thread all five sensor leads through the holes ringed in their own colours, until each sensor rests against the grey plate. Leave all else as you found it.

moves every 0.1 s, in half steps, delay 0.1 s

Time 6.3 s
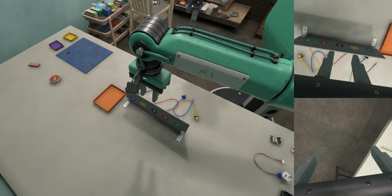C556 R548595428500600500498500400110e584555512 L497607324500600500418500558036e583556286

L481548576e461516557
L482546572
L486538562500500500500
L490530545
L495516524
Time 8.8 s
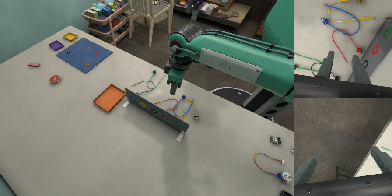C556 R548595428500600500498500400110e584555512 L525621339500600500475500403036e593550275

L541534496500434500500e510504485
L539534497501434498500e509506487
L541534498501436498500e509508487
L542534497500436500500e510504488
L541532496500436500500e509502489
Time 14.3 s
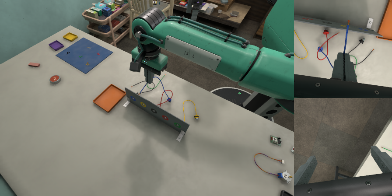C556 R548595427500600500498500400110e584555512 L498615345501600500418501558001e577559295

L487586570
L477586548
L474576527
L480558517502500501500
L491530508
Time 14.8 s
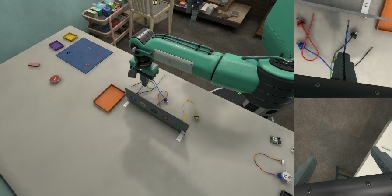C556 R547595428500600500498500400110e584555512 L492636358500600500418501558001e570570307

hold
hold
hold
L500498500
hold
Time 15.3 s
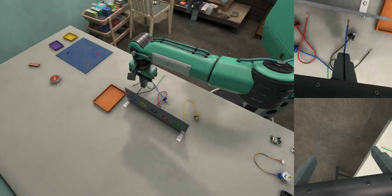C556 R548595428500600500498500400110e584555512 L492637358500600500418500558001e570571307

hold
hold
hold
hold
hold
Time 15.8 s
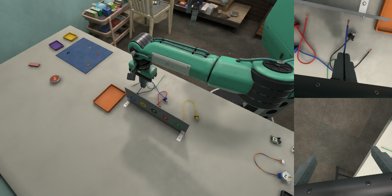C556 R548595428500600500498500400110e584555512 L492637358500600500418500558001e570571307

hold
hold
L504494498
L514476493
L524456484e511472478
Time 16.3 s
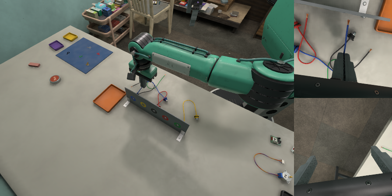C556 R547595428500600500498500400110e584555512 L493634357500600500418500558001e570570306

L538432472e521458460
L550418461e529460445
L556420448e537462436
L557430438
L554438435
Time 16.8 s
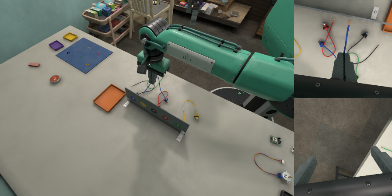C556 R548595428500600500498500400110e584555512 L506615344499600500418499558001e580559290

L551442438
L538448453
L525456471
L512474486
hold
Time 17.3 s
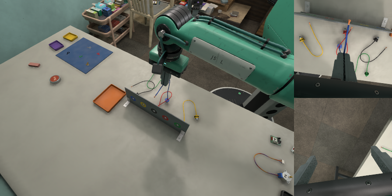C556 R548595428500600500498500400110e584555512 L513605335500600500418500558001e588555279

hold
hold
hold
hold
hold
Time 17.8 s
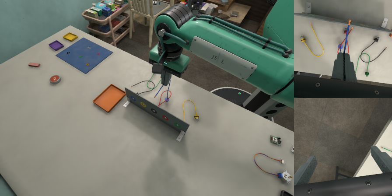C556 R548595428500600500498500400110e584555512 L513605335500600500418500558001e588555279

hold
hold
hold
hold
hold
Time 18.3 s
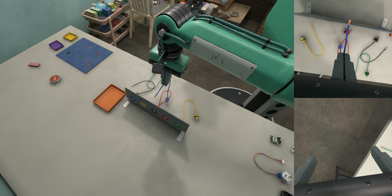C556 R548595428500600500498500400110e584555512 L513605335500600500418500558001e588555279

L505498515e492494512
L506498529e489492519
L504496538
L503498537
L504498535
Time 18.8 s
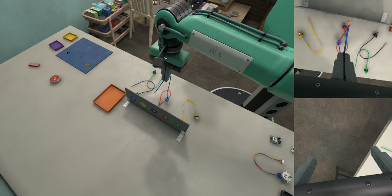C556 R548595428500600500498500400110e584555512 L513605343500600500418500558001e586553283

L505500536
L505500536
L505498534
L504498520
hold
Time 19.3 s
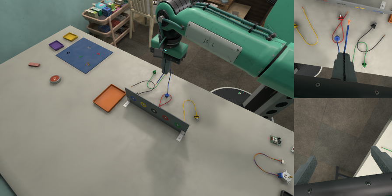C556 R548595428500600500498500400110e584555512 L514605350500600500418500558001e583553287

L503498500
hold
hold
hold
hold
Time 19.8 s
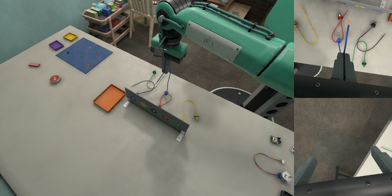C556 R548595428500600500498500400110e584555512 L514605350500600500418500558001e583553287

hold
hold
hold
hold
hold
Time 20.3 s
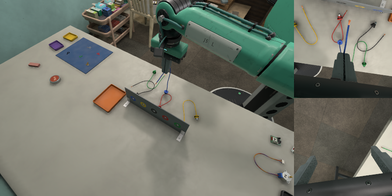C556 R548595428500600500498500400110e584555512 L514605350500600500418500558001e583553287

hold
hold
hold
hold
hold
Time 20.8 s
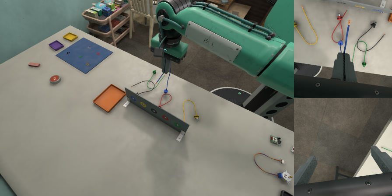C556 R548595428500600500498500400110e584555512 L514605350500600500418500558001e583553287

hold
hold
hold
L481498489
L457498476e487502521
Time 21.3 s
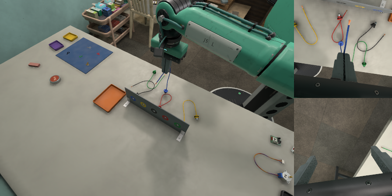C556 R548595428500600500498500400110e584555512 L513605349500600500418500558001e583554288

L442500466e482504527
L439504466e478510531
L447518478
L462536498
L481554534
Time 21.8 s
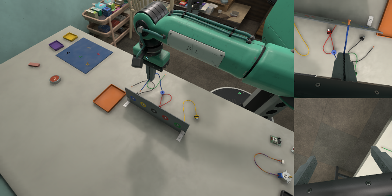C556 R548595428500600500498500400110e584555512 L498609343500600500418500558001e578557294

L497568564
L495582567e471538546
L485590553e471544549
L481580534e476544543
L483562520e480540535
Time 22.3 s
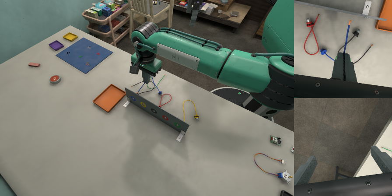C556 R548595428500600500498500400110e584555512 L495631357500600500418501558001e571567305

L491534508e490524521
hold
hold
hold
hold
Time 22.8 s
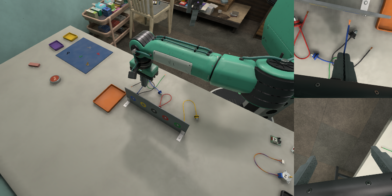C556 R548595428500600500498500400110e584555512 L493635358500600500418500558001e570569306

hold
L501498498
hold
hold
hold
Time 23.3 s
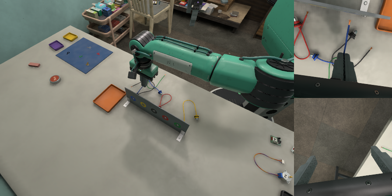C556 R548595428500600500498500400110e584555512 L493635358500600500418500558001e570569306

hold
hold
hold
hold
hold
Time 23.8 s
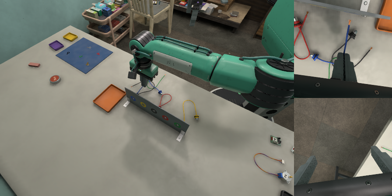C556 R548595428500600500498500400110e584555512 L493635358500600500418500558001e570569306

L503498500
L501498496
L498500493
L496500489
L495500488
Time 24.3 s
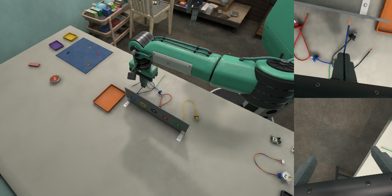C556 R548595428500600500498500400110e584555512 L492636356500600500418500558001e570569306

L493498486
L490500484
L492500485
hold
hold
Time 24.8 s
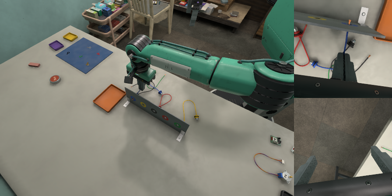C556 R548595428500600500498500400110e584555512 L490636353500600500418500558001e570570306

hold
hold
hold
hold
hold
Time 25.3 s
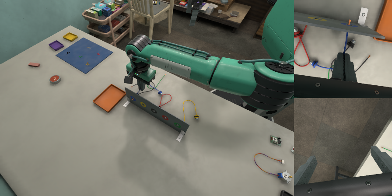C556 R548595428500600500498500400110e584555512 L490636353500600500418500558001e570570306

hold
hold
hold
hold
hold
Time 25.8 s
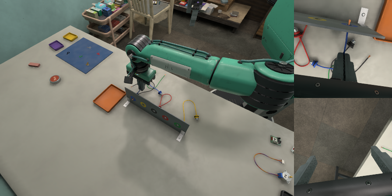C556 R548595428500600500498500400110e584555512 L490636353500600500418500558001e570570306

hold
hold
hold
hold
hold
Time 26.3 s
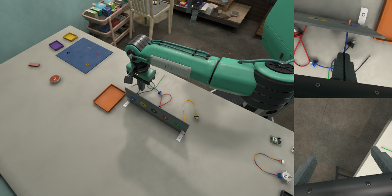C556 R548595428500600500498500400110e584555512 L490636353500600500418500558001e570570306

hold
hold
hold
hold
hold
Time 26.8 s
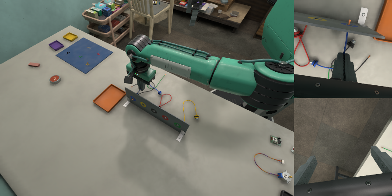C556 R548595428500600500498500400110e584555512 L490636353500600500418500558001e570570306

L490494484
L478492468
L478484465
L484480473
L490486481
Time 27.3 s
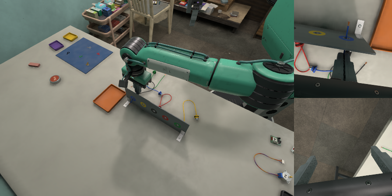C556 R548595428500600500498500400110e584555512 L485633347500600500418500558001e570571307

L495502488
L495516488
L493522486
L496516489
hold
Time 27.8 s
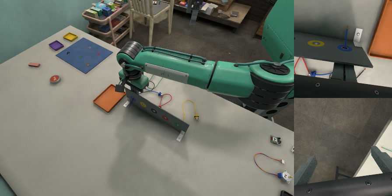C556 R547595428500600500498500400110e584555512 L483637343500600500418500558001e570573308

hold
hold
hold
hold
L503498500500500500521
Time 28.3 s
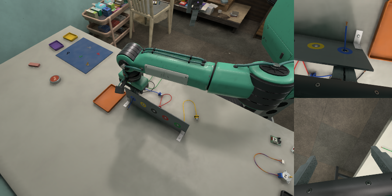C556 R548595428500600500498500400110e584555512 L483637343500600500418500558001e570573308

hold
hold
hold
L502496501
L503478503e498488511
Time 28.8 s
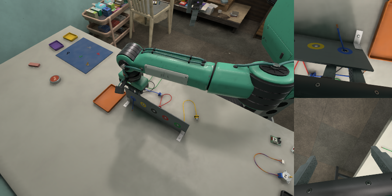C556 R548595428500600500498500400110e584555512 L483636343500600500418500558022e570573308

L506456505e501476508
L506434505e499472510
L506428502e501472511
L498444490e500478516
L487464478e493496523
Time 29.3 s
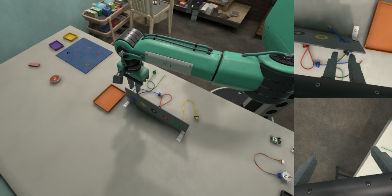C556 R548595428500600500498500400110e584555512 L483622343500600500418500558022e570565308

L479484469e488510529
L479496466e489510531
L488500477e490510523
Le495506515
L503498500
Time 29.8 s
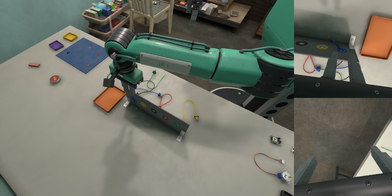C556 R548595428500600500498500400110e584555512 L479621337500600500418500558022e569566312

hold
hold
hold
L507522498500500500539
L510544495
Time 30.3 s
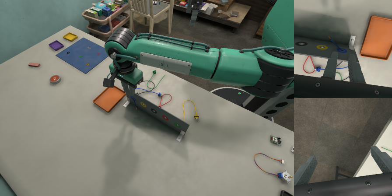C556 R548595428500600500498500400110e584555512 L479622337500600500418500558024e569567311

L511562494
L510562495
L508560499
L506548502
L504528501
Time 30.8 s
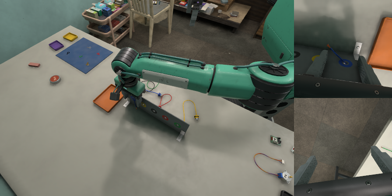C556 R548595428500600500498500400110e584555512 L481639336500600500418500558061e569575308

hold
hold
hold
hold
L504498501500500500460
L504498501500500500460
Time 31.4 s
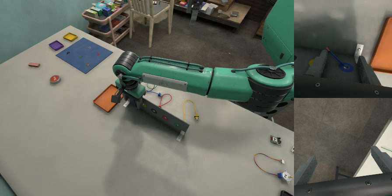C556 R548595428500600500498500400110e584555512 L481640336500600500418500558042e570575308

L503498500500500500460
L503496500500500500469
hold
L502498501
hold
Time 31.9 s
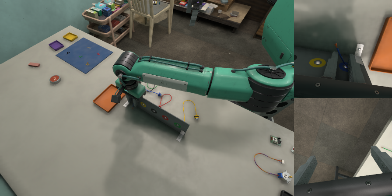C556 R548595428500600500498500400110e584555512 L481639336500600500418500558011e569575308

hold
L503498497
L488498484500500503500
L469500468499500507500
L455502451500500516500e493508523
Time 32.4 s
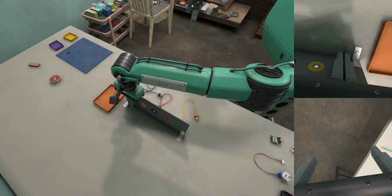C556 R548595428500600500498500400110e584555512 L476640332497600500418498558002e569577310

L449504437497500524500
L448502431495500533500
L452504430494500540500
L455504432492498543500
L459504438489498546500
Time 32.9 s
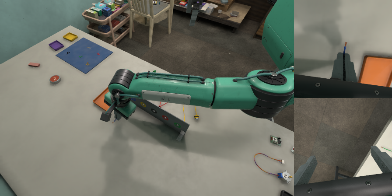C556 R548595428500600500498500400110e584555512 L463642315469595496422477558002e572577301

L461502445490500545500
L462502446490500539500
L464504447492500528500e501516496
L468504454495500515500
L481500473
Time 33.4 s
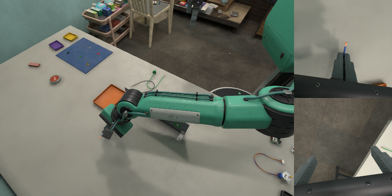C556 R548594428500600500498500400110e584554512 L453643301444582489431460560002e575580294

L498500493500500503500
L504496501
hold
hold
hold
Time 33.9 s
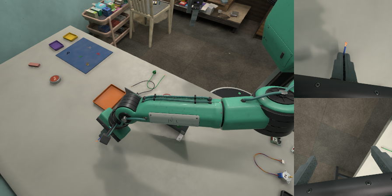C556 R548595428500600500498500400110e584555512 L452643300443581489431460560002e575581294

hold
L503496503
hold
L503496503
hold
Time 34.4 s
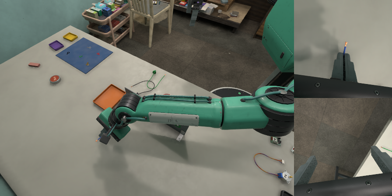C556 R548595428500600500498500400110e584555512 L452643300443581489431460560002e575581294

hold
hold
L501498498
L500498494
L497498492
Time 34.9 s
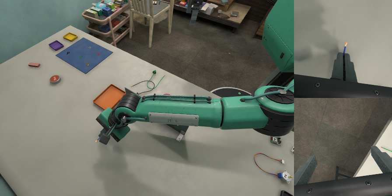C556 R548595428500600500498500400110e584555512 L451644299443581490431460560002e574581295

L497498492
L497498492
L497498492
L498498493
L498498493
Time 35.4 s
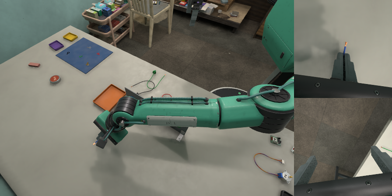C556 R548595428500600500498500400110e584555512 L449644297443581490431460560002e573583297

L498498490
L498498490
L498498493499498502500
L506496505500500500500
hold
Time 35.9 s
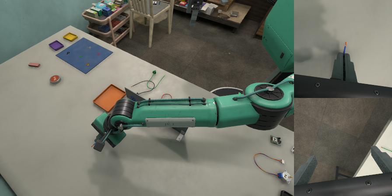C556 R548595428500600500498500400110e584555512 L449644296443582490431460560002e572584299

hold
hold
hold
hold
hold
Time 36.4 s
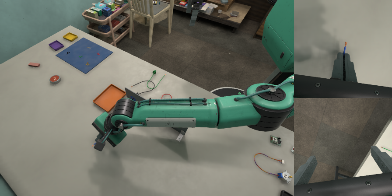C556 R548595428500600500498500400110e584555512 L449644296443582490431460560002e573584299

L503496503500500500534
hold
hold
hold
L506496502
